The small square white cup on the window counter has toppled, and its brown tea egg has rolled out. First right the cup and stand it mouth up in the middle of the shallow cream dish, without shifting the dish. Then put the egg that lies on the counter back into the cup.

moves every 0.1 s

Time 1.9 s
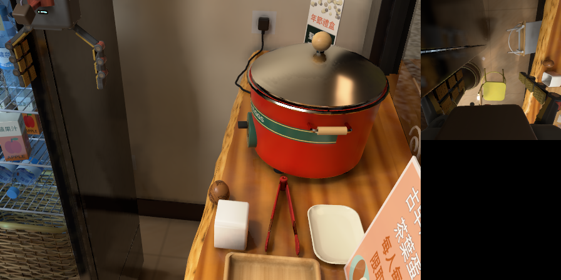C535 R431602444500600500599500486132e362469398

R499498499500500500460
R502499494500497499500
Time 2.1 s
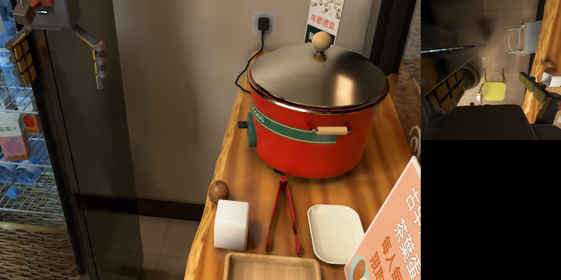C535 R432602444500600500599500486132e363469398

R508502487500493497500
R516505475499486494500
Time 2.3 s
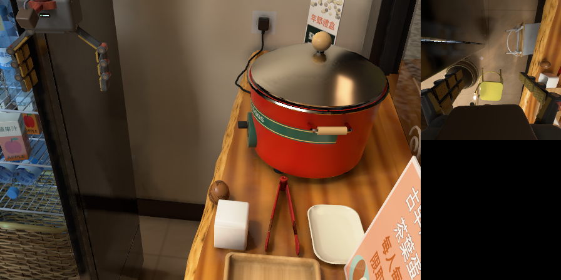C535 R434603440503600500600497493131e363469397

R524508463498480491500
R531511455496474489500
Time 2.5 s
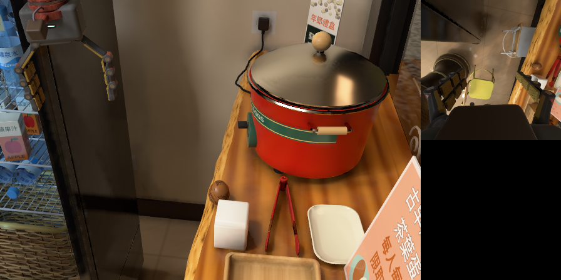C535 R440606432510600499599491510118e364469394

R537513452494470487500
R541514457492468486500
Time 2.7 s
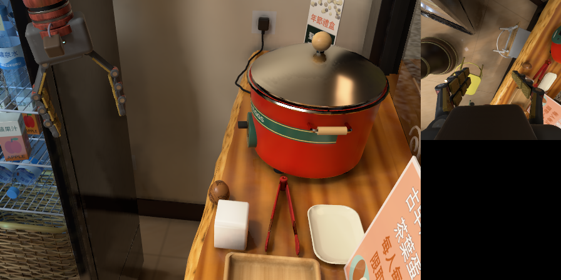C535 R446608425516599498595485527105e366469390

R544514464490467485500
R545514472488467485500
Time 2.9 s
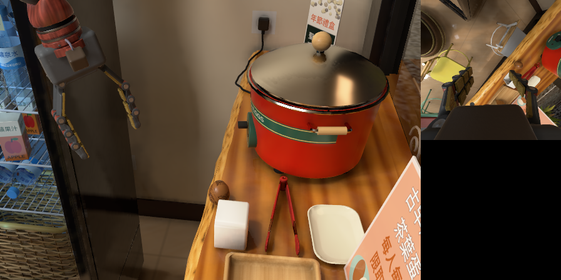C535 R458612415529596496580477555092e369472388

R546515479486467486500
R547515484485468486500
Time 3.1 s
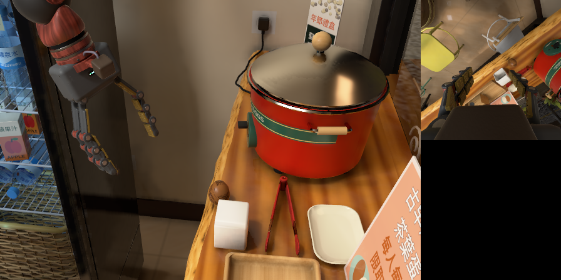C535 R468616411539592495563478575092e373476387

R548516487483468486500
R547517488483470486500
